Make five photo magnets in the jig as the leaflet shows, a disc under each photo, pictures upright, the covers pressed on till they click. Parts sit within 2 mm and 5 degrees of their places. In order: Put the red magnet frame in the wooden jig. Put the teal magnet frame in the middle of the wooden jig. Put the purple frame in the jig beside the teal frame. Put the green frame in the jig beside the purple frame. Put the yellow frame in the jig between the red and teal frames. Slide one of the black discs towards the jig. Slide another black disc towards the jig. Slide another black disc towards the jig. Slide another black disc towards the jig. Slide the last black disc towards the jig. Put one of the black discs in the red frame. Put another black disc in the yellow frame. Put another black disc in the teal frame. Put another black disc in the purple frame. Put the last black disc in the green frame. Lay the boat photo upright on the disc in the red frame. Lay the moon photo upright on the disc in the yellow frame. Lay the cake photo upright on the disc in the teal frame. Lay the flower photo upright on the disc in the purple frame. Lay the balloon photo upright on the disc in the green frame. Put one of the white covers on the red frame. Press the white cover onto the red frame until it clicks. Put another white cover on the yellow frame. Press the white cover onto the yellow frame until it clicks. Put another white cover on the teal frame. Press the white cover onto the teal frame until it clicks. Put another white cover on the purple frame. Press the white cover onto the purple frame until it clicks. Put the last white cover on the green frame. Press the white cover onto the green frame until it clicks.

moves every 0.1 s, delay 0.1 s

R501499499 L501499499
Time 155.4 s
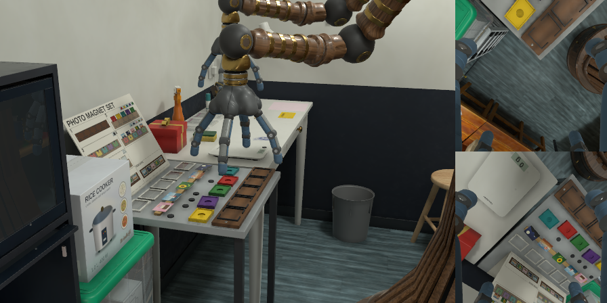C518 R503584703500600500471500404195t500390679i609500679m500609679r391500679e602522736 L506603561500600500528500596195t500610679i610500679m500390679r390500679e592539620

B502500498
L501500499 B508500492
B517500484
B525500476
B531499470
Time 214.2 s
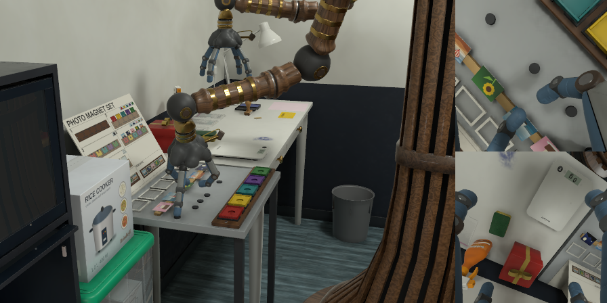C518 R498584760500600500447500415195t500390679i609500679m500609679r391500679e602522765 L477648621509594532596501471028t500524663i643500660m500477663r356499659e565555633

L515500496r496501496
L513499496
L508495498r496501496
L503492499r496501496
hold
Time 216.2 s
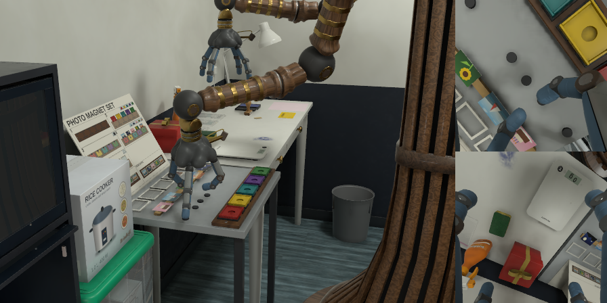C518 R498584760500600500447500415195t500390679i609500679m500609679r391500679e602522765 L477646605505598521599498487028t500524663i643500660m500477663r355500659e566556631

L487512455489489502500e486502489
L490519463489489501500
L495521479490490501500
L499519494492493502500
L501511501495496502500
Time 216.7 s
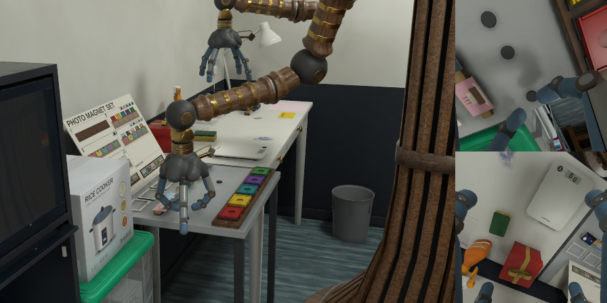C518 R498584759500600500447500415195t500390679i609500679m500609679r391500679e602522765 L471655586501600503600498507028t500524663i643500660m500477663r355500659e562557627

hold
hold
hold
L500503498
L500507497
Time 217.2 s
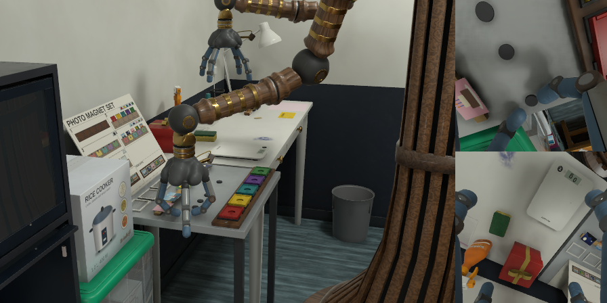C518 R498584760500600500447500415195t500390679i609500679m500609679r391500679e602522765 L471657586500600500600500509028t500524663i643500660m500477663r355500659e562557627

L501506498
L501503500
L501502500
hold
hold
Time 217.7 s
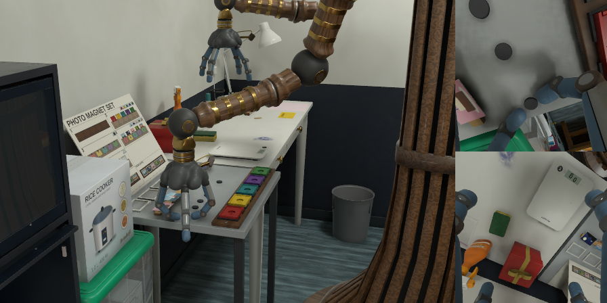C518 R498584760500600500447500415195t500390679i609500679m500609679r391500679e602522765 L471659585500600500600500509027t500524663i643500660m500477663r355500659e562557626

Lt500498500i502500498m500503500r499500499
Lt500495500m500505500
L501499500m500505500
Lt500495500i503500497m500505500
Lt500495500m500504500
Lt500499500m500502499
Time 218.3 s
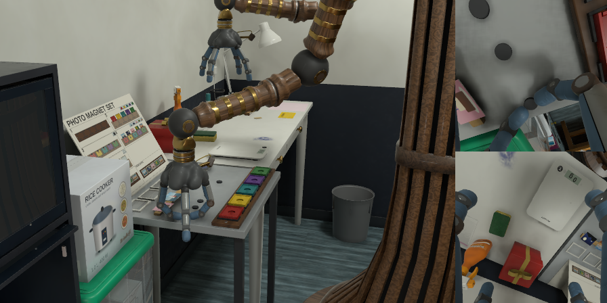C518 R498584760500600500447500415195t500390679i609500679m500609679r391500679e602522765 L471659585500600500600500509015t500518663i642500661m500483663r356500660e562557626

Lt500500499i502500498m500502498r500499500
Lt500499499i501500499m500503498r501500501
Li500500499r502500501
Li501500499m500502500r501500501
Li501500499r501500501
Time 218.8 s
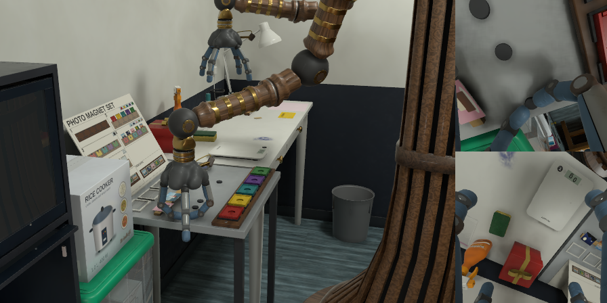C518 R498584760500600500447500415195t500390679i609500679m500609679r391500679e602522765 L471659585500600500600500509013t500517662i639500664m500484662r359500662e562557626

Lr504500503
L501499499r501500501
L501495499
L501489499r501500500
L504481500t500498499r500500499
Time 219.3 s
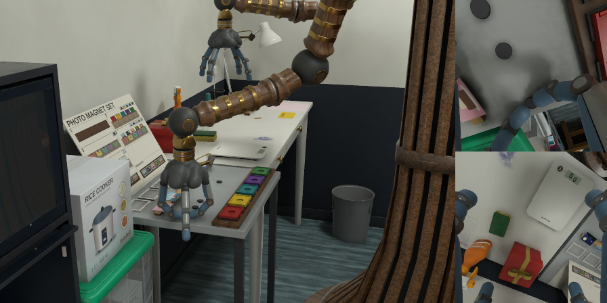C518 R498584760500600500447500415195t500390679i609500679m500609679r391500679e602522765 L471657585500600500600500509013t500517663i637500665m500484663r360500663e563557627

L510475500r501500500e505496513
L524478500r502500501e512492522
L538485500e523492524
L546493501e529493522
L548498501e525489526
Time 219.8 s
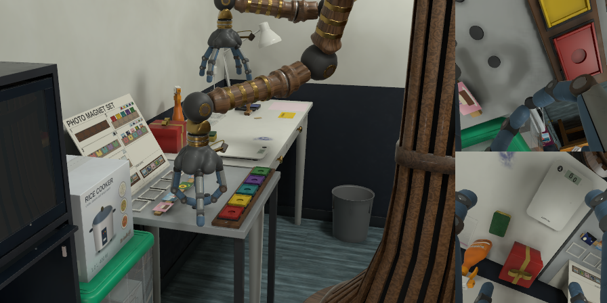C518 R498584760500600500447500415195t500390679i609500679m500609679r391500679e602522765 L486648586499600500600501509013t500517663i637500665m500484663r363500664e574554638

L546501501e520486525
L541504500
L528508500
L515510499
L506509499
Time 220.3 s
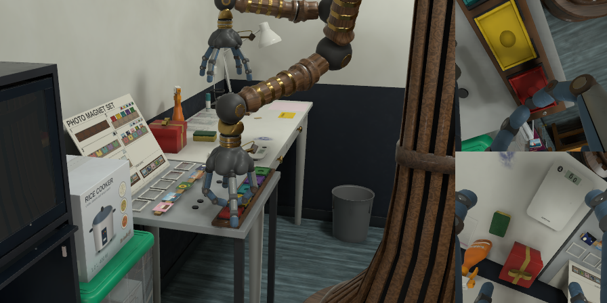C518 R498584760500600500447500415195t500390679i609500679m500609679r391500679e602522765 L503650587499600500600501509013t500517663i637500665m500484663r363500664e583549646

L502505498
L501502498500500499500
hold
L500500500
hold
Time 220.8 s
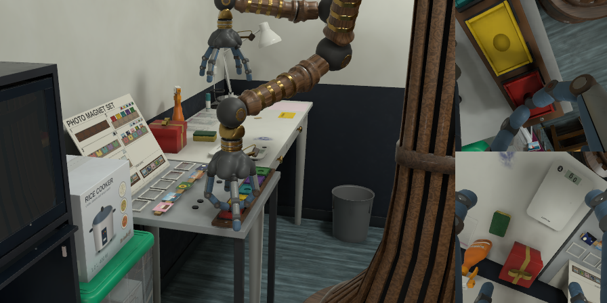C518 R498584760500600500447500415195t500390679i609500679m500609679r391500679e602522765 L504652586500600500600500509013t500517663i637500665m500484663r363500664e583549646

hold
hold
L500503499
L500505499
L500505499
L501503500
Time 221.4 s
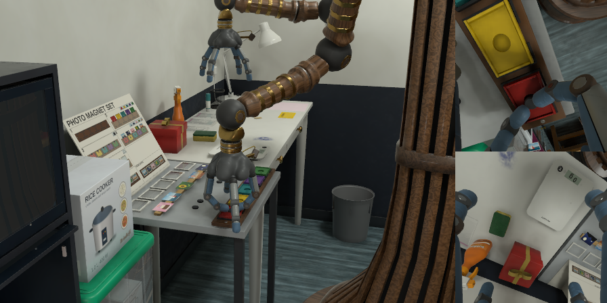C518 R498584760500600500447500415195t500390679i609500679m500609679r391500679e602522765 L504654586500600500600500509013t500517663i637500665m500484663r363500664e582550645

hold
hold
L500500499
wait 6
L500501499t500499500i502500499m500501499
Lt500501500i501500500m500501500
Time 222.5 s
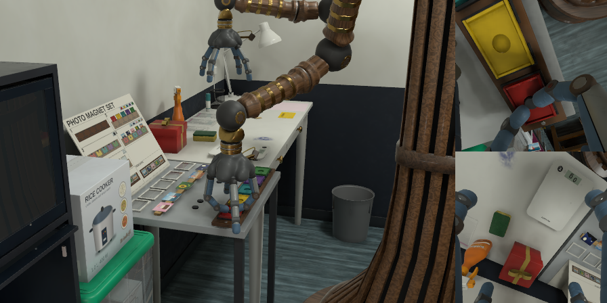C518 R498584760500600500447500415195t500390679i609500679m500609679r391500679e602522765 L504654587500600500600500509013t500517663i637500665m500484663r363500664e582550645

Lm500499500
L500500499t500502500m500498501
L499493500t500503500m500496500
L496485502t500504500m500495500
L483484512t500505500i504500497m500493500r496500497
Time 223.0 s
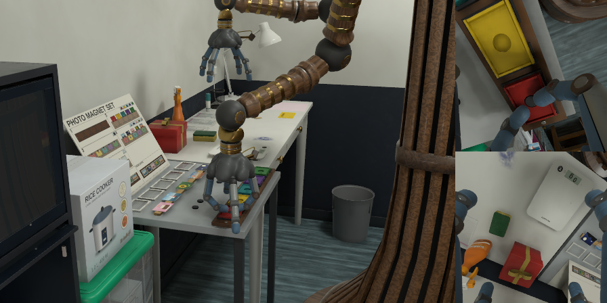C518 R498584760500600500447500415195t500390679i609500679m500609679r391500679e602522764 L503652587500600500600500509018t500520663i637500665m500482663r363500664e582549646

L468488522i506500495r494500495
L459494528i506500495r493500495
L457500529i506500495m500499500
L461508527500500501500r497500498
L467515522
